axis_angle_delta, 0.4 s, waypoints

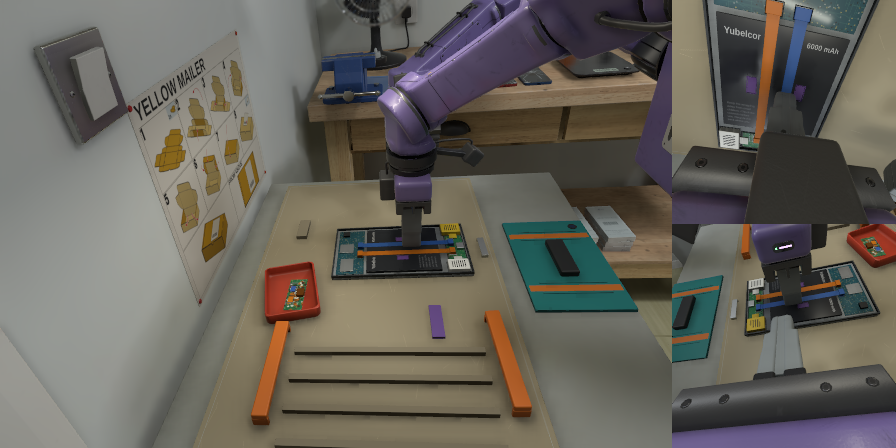R 491 -116 92, -2 89 -45, 100 2 1, 0. L 502 -12 34, 1 0 -100, 2 -100 0, 0. Base. Camera 522 568 449, 14 -83 -55, -99 -10 -10

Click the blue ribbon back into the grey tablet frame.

right position: 0.3 0.0 -0.1; rotation: 0.12 0.99 0.07 0.2
left position: 0.0 0.0 0.3; rotation: 0.16 0.98 0.15 0.5
base: 0.0 0.0 0.0
